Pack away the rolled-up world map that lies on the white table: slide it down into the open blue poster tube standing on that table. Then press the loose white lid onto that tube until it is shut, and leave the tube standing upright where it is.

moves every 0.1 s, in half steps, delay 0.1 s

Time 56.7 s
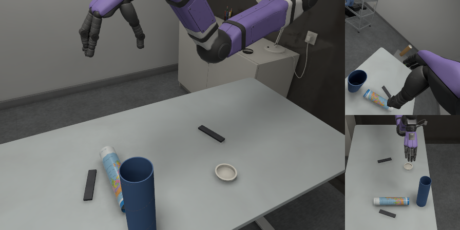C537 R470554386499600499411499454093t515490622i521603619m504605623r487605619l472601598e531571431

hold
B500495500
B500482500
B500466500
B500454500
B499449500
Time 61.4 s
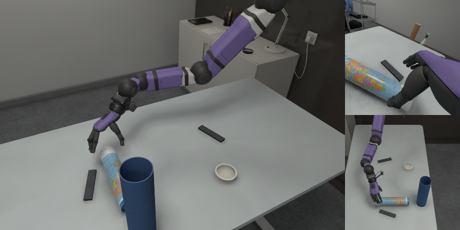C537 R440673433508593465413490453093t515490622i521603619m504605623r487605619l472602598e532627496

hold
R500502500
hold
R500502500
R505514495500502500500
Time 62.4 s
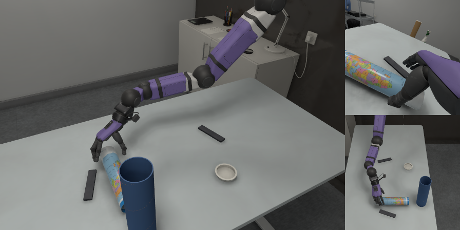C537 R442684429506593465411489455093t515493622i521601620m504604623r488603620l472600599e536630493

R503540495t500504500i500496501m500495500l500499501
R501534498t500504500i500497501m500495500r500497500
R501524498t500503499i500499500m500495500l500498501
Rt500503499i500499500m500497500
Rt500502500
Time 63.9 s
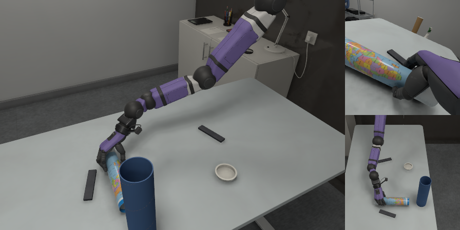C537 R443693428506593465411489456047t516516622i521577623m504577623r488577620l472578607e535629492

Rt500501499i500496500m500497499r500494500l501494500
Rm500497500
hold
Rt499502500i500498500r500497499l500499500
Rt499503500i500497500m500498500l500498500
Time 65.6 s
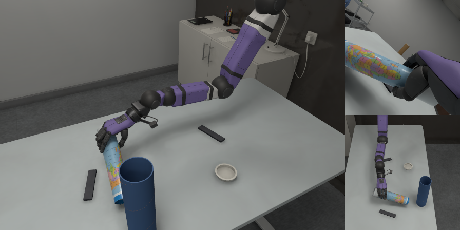C537 R444666427461590479428456446049t515515622i521580623m504578623r487579619l472581607e555641492

R509426487537484542500t500503499i500499500
R509428485537482540500l500499500
R509430485539480540500
R508430484540480537500
R510428481540480536500i500498500
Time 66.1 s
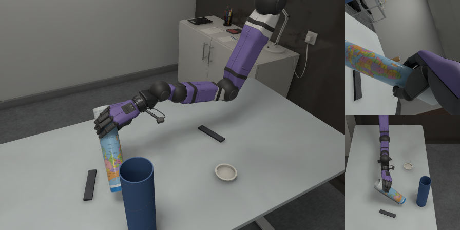C537 R445645424430572499456456421048t515517622i521580623m504578623r487579619l472580607e559642489

R511424479542478535500
R513418476543478533500
R513408470543478531500t500501500
R516402463539478525500
R517396461531480519500t500501501
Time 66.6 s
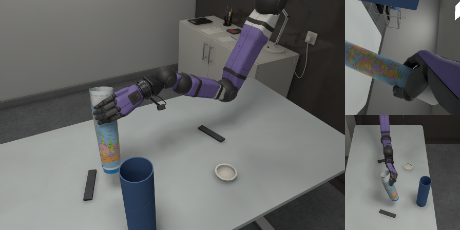C537 R448622418411545506484482403047t515517621i521579623m504578623r487579619l472580607e556640484

R518390456521484511500i500498500
R518390456511490501500
R518390454502492493500
R518388454498494490500
R521392452498496490500
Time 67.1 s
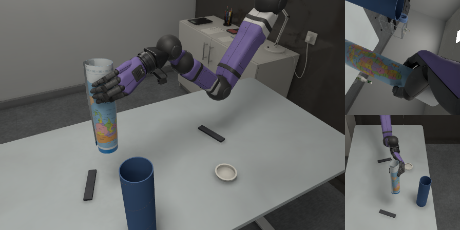C537 R452593407408538501498499400047t515516623i521578623m504578623r487579619l472580607e545629471

R527398442497494488500t500502499
R533410432497492488500
R537424423498490490500e500426424
R546448412498488490500e520434423
R550470409498488492500e523452443
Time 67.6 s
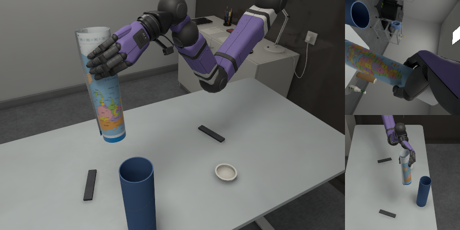C537 R461566387412548493506496400047t515517622i521578623m504578623r487579619l472580607e539605448

R542488418499488494500e512474472
R539498424499490496500e505488486
R536504436500490498500i499499500e506492490
R531506451500492500500e508496492
R522506466500494500500t499501500
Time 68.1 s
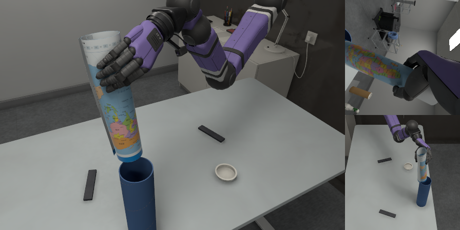C537 R471565367416551484515495401047t515517622i521578623m504578623r487579619l472580607e542600443

R512502483i500499500
hold
R500500500t500501500
hold
Ri501499500
hold
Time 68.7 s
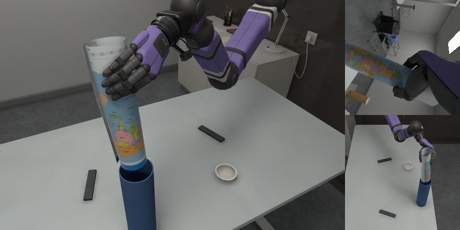C537 R473565364416551483517495402047t515516622i521578623m504578623r487579619l472580607e542600442

hold
Rt501501500
R500502500
R505512497
R512524491500498500500
R514530488
R508528492
R505524495i499499500
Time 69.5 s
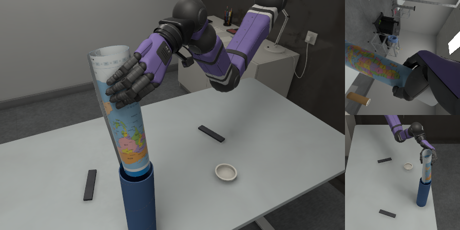C537 R474569362416551482518495402048t515516622i521578623m504578623r487579619l472580607e544603442

R498522500
R489514505500502500500i499499499
R487508505t500502500
R496510501500500502500
R506518499501496506500
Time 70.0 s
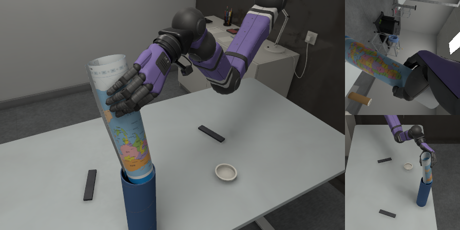C537 R473574362416551483517494402047t515516622i520578622m504578623r487579619l472580607e545606444

R515526494502494510500i501499501
R517526494502494510500t499501500
R521528493502494510500
R517526494502494510500
R510518498
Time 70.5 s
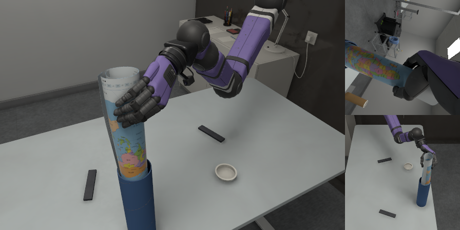C537 R477580361413545480522498402047t515516622i521579623m504578623r487579619l472580607e549611446

hold
Rt500502499
hold
hold
hold
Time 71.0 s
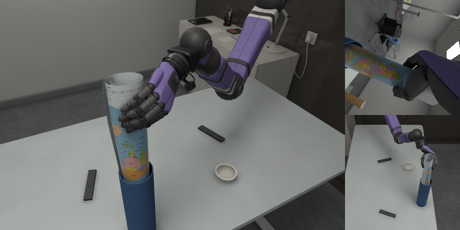C537 R478582360412543479523499403047t515517622i521578623m504578623r487579619l472580607e550613447

Rt500501500
hold
hold
R502502500
R505518497503498503500i500499499
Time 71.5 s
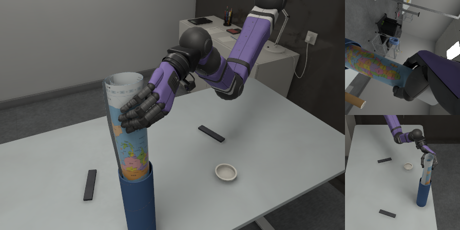C537 R478582360412543479523499403047t515517622i521578623m504578623r487579619l472580607e550613447

R511536493503496505500
R513558495503496505500
R509574496501498506500
R506584499
R502584500i499500501
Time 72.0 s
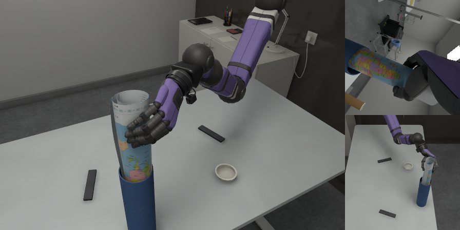C537 R480596359411540478525503403047t515517622i521578622m504578623r487579619l472580607e555622452

R498582500t501501501
R498578500500502500500
R500564500
R502544500t500496500i500504500m500505500r500505500l500505499
R500522500t500486500i500514499m500514500r500513500l500512496
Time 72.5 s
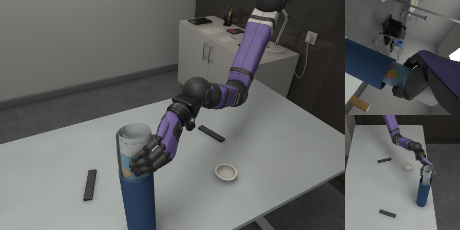C537 R480615359411540479524502403048t515516623i520580623m504579623r487579619l472581606e559628458

Rt500477499i501523496m500520500r500517500l500517494
Rt500477497i501517496r500512500
R498500500t500491499i500507499m500508500r500507500
Rt500501500i500499500r500505500
R500500500
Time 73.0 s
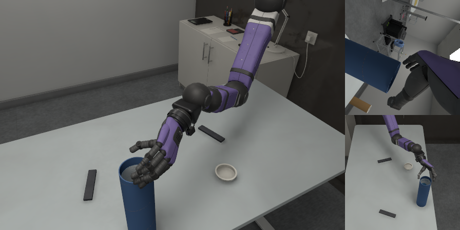C537 R480617359411540478524502403093t515492621i521601620m504599623r487598620l472598600e559628458

hold
hold
hold
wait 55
R503482505498500500500t500501500i500499501m500499500r500499500l500499501
R511466512496498499500t500499500i500501500m500501500r500501500l499500500
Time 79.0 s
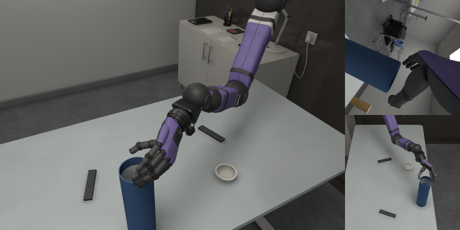C537 R480616359411540478525502403089t515495622i521599620m504600623r487600620l472598600e559629458

R535468533492498492500t500498500i500502500m500502500r500502500l500501499
R561478555488500486500t500497500i500503499m500503500r500503500l500502499
R580488573487502482500l500502499
R588492579486502479500t500497500i500502499m500503500r500502500l500502499
R590500583486504477500
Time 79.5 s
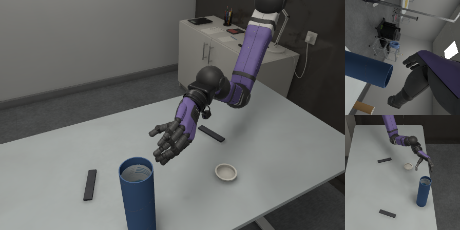C537 R495610372415547474524490403093t515493622i521602620m504602623r487603620l472600599e564635465

R590510581486504475500t500498500m500502500r500502500l500502499
R587524577488506470500i500501500
R581536577494506467500
R579552571497508464500
R574566566499508463500
